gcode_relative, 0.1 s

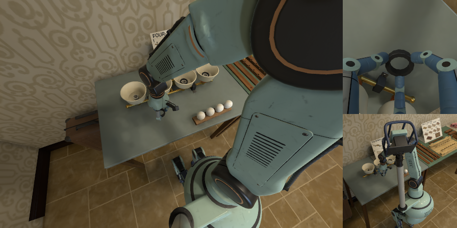R 324 130 111, -1 0 -100, -7 100 0, 41, tips 0 -29 146, 25 14 146, -25 14 146. Base. Head -22 62. Camera 36 186 625, 44 -18 -88, -38 -93 0

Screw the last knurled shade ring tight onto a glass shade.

G91 G1 X14.5 Y8.8 Z14.8 A0.0 B0.0 C9.4 S26.2
